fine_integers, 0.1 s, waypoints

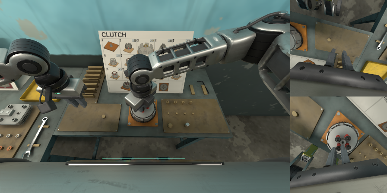R 312 11 91, 0 0 -100, 75 -67 0, 15. L 306 250 133, 0 0 -100, 1 100 0, 22. Base. Head 0 57. Camera 110 0 491, 54 0 -84, 0 -100 0
31183,1142,9143,28636,12844,-20,1472,30579,24970,13327,-191,-31402,-60,2175,0,0,0,-17,9997

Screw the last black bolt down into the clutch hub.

31238,1103,9207,28655,12803,-23,0,30553,24904,13303,-184,-31387,-116,2175,-1,-1,-5,-2,9977
